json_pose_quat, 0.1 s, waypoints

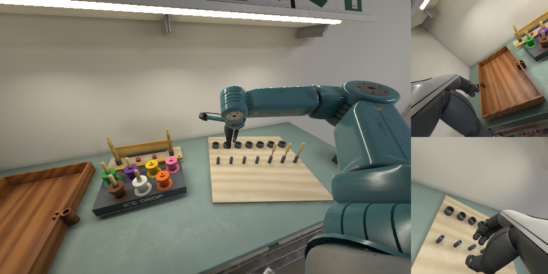R 458 -407 192, 2 -2 -100, 46 -89 2, 31, tips 15 24 124, 24 70 126, 7 70 125. L 388 391 315, 0 0 -100, -100 0 0, 96, tips 15 12 123, 21 -106 124, 4 -106 125. Base. Head -38 33. Camera 171 -55 504, 66 -52 -54, -62 -79 0
{"right": {"position": [0.458, -0.407, 0.192], "rotation": [0.011, 0.971, 0.239, 0.006], "gripper": 0.031, "thumb": [0.015, 0.024, 0.124], "index": [0.024, 0.070, 0.126], "middle": [0.007, 0.070, 0.125]}, "left": {"position": [0.388, 0.391, 0.315], "rotation": [0.001, 0.707, -0.707, 0.000], "gripper": 0.096, "thumb": [0.015, 0.012, 0.123], "index": [0.021, -0.106, 0.124], "middle": [0.004, -0.106, 0.125]}, "base": [0.000, 0.000, 0.000], "head": [-0.664, 0.575]}

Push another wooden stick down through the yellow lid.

{"right": {"position": [0.432, -0.481, 0.186], "rotation": [0.006, 0.980, 0.197, 0.004], "index": [0.024, 0.069, 0.126], "middle": [0.006, 0.070, 0.125]}, "left": {"rotation": [0.000, 0.707, -0.707, 0.000]}, "base": [0.000, 0.000, 0.001], "head": [-0.660, 0.576]}
